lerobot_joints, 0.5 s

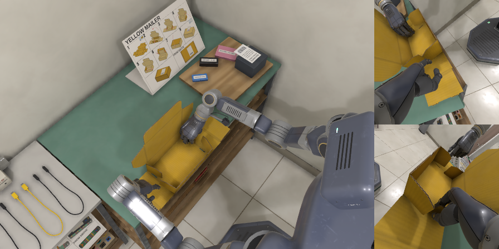R joints 19 43 -32 53 58 -81 -86, 567 -126 798, 10 1 -99, 4 100 1, 0, tips 13 38 124, 20 50 125, 5 52 124, -13 52 121, -26 53 109. L joints 20 43 -24 64 36 -101 -81, 532 225 837, -1 30 -95, -6 95 30, 0, tips 39 -78 94, 25 -135 105, 5 -38 72, -9 -34 67, -20 -35 60. Torso joints 590. Base. Camera 148 424 2039, 33 -41 -85, -78 -63 0
{"right_j1.pos": 18.5, "right_j2.pos": 43.1, "right_j3.pos": -31.7, "right_j4.pos": 52.7, "right_j5.pos": 57.9, "right_j6.pos": -81.2, "right_j7.pos": -86.1, "right_grip.pos": 0, "right_thumb_x.pos": 12.7, "right_thumb_y.pos": 37.5, "right_thumb_z.pos": 123.9, "right_index_x.pos": 20.0, "right_index_y.pos": 49.7, "right_index_z.pos": 125.4, "right_middle_x.pos": 4.5, "right_middle_y.pos": 51.8, "right_middle_z.pos": 124.0, "right_ring_x.pos": -12.6, "right_ring_y.pos": 52.1, "right_ring_z.pos": 121.1, "right_little_x.pos": -26.0, "right_little_y.pos": 53.0, "right_little_z.pos": 108.6, "left_j1.pos": 20.3, "left_j2.pos": 42.8, "left_j3.pos": -23.7, "left_j4.pos": 64.5, "left_j5.pos": 35.8, "left_j6.pos": -101.0, "left_j7.pos": -80.9, "left_grip.pos": 0, "left_thumb_x.pos": 39.3, "left_thumb_y.pos": -77.6, "left_thumb_z.pos": 94.1, "left_index_x.pos": 25.3, "left_index_y.pos": -135.3, "left_index_z.pos": 104.7, "left_middle_x.pos": 5.5, "left_middle_y.pos": -37.7, "left_middle_z.pos": 72.4, "left_ring_x.pos": -9.4, "left_ring_y.pos": -34.4, "left_ring_z.pos": 66.6, "left_little_x.pos": -20.0, "left_little_y.pos": -34.8, "left_little_z.pos": 60.4, "t1.pos": 589.5, "forward.pos": 0.0, "left.pos": 0.0, "turn_left.pos": 0.0}

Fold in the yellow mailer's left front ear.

{"right_j1.pos": 18.1, "right_j2.pos": 43.1, "right_j3.pos": -31.7, "right_j4.pos": 50.6, "right_j5.pos": 57.9, "right_j6.pos": -80.4, "right_j7.pos": -87.0, "right_grip.pos": 0, "right_thumb_x.pos": 16.2, "right_thumb_y.pos": 52.1, "right_thumb_z.pos": 119.0, "right_index_x.pos": 19.7, "right_index_y.pos": 41.8, "right_index_z.pos": 122.6, "right_middle_x.pos": 4.2, "right_middle_y.pos": 50.3, "right_middle_z.pos": 123.5, "right_ring_x.pos": -12.1, "right_ring_y.pos": 50.1, "right_ring_z.pos": 120.6, "right_little_x.pos": -27.4, "right_little_y.pos": 52.2, "right_little_z.pos": 108.5, "left_j1.pos": 13.5, "left_j2.pos": 46.1, "left_j3.pos": -17.3, "left_j4.pos": 63.9, "left_j5.pos": 46.8, "left_j6.pos": -99.2, "left_j7.pos": -78.3, "left_grip.pos": 52, "left_thumb_x.pos": 15.0, "left_thumb_y.pos": -14.2, "left_thumb_z.pos": 123.8, "left_index_x.pos": 20.8, "left_index_y.pos": -79.2, "left_index_z.pos": 125.2, "left_middle_x.pos": 4.3, "left_middle_y.pos": -79.4, "left_middle_z.pos": 125.3, "left_ring_x.pos": -12.5, "left_ring_y.pos": -79.5, "left_ring_z.pos": 121.9, "left_little_x.pos": -27.6, "left_little_y.pos": -81.5, "left_little_z.pos": 109.1, "t1.pos": 588.9, "forward.pos": 0.0, "left.pos": 0.0, "turn_left.pos": 0.0}
